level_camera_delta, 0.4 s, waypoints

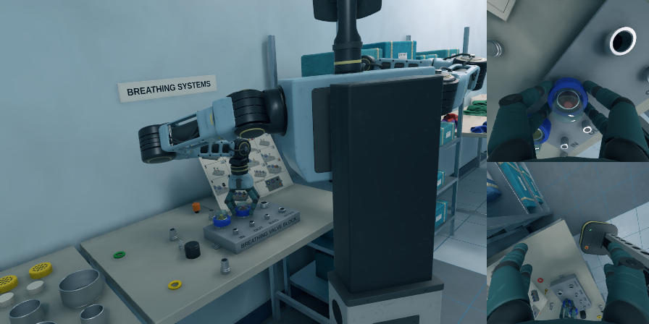R 425 231 1225, 0 100 0, 27 0 -96, 112, tips 19 -66 131, 19 66 131, -19 66 131, -19 -66 131. L -41 458 1102, 0 100 0, 99 0 -15, 41, tips 19 28 131, 19 -29 131, -19 -29 131, -19 29 131. Base. Camera 525, -2 25 97, 100 9 0

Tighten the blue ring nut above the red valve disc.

R500500499500500500500 L499499500500620500485t500495499i500510498m500509498r500490498 B500500500
